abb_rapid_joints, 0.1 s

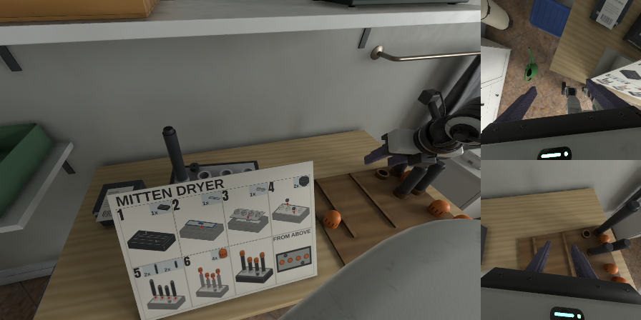R joints 101 127 -100 128 -118 68 43, 294 -605 182, 44 -34 -83, -62 -78 -1, 52. L joints 115 60 -97 117 108 -98 69, 381 260 275, 0 0 -100, 20 -98 0, 128. Torso joints 393. Base. Head -32 42. Camera 141 -44 569, 63 -39 -67, -53 -85 0
T_ROB_R: MoveAbsJ [101.4,127.5,-99.8,127.7,-118.1,67.6,43.1], vmax, fine, tool0;
T_ROB_R: g_MoveTo 52.3;
T_ROB_L: MoveAbsJ [115.1,60.1,-96.8,117.4,108.0,-97.6,69.1], vmax, fine, tool0;
T_ROB_L: g_MoveTo 128.0;
Set_torso [393.2];
Set_base [0.0,0.0,0.0];
Set_head [-32.0,42.1];

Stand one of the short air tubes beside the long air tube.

T_ROB_R: MoveAbsJ [101.4,132.2,-102.0,124.1,-120.6,64.6,42.1], vmax, fine, tool0;
T_ROB_L: MoveAbsJ [115.0,60.1,-96.9,117.4,107.9,-97.6,69.1], vmax, fine, tool0;
Set_torso [394.0];
Set_base [-0.1,0.0,0.0];
